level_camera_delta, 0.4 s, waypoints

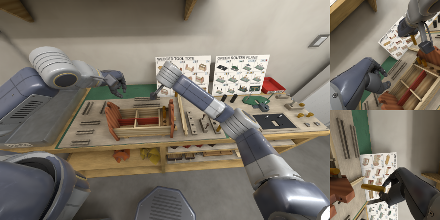R 62 356 494, 56 74 37, -50 -5 86, 7, tips 16 31 124, 16 59 125, 7 45 63, -11 43 56, -22 42 51. L -183 309 368, 5 98 17, -28 17 -94, 5, tips 15 -32 124, 16 -62 126, 6 -43 74, -10 -41 66, -21 -39 60. Base. Head 9 49. Camera 621, 0 75 66, 100 0 0

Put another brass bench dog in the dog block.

R428499470500482500493t501513497i502487495m500500500r500500500l500500500 L500500500500500500501t499500500i500501500m500500500r500500499l500500500 B500500500
